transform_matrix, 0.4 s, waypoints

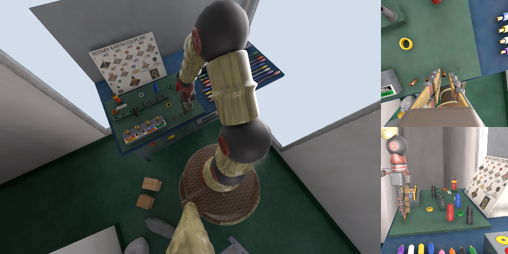R 476 -63 923, 0 0 -100, -23 -97 0, 23. Camera 30 161 1737, 36 -20 -91, -48 -88 0
matrix: 0.972 -0.233 0.000 0.476 -0.233 -0.972 0.005 -0.063 -0.001 -0.005 -1.000 0.923; gripper: 0.023

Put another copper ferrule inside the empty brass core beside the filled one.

matrix: 0.973 -0.232 0.002 0.475 -0.232 -0.973 0.001 -0.062 0.001 -0.002 -1.000 0.917; gripper: 0.000
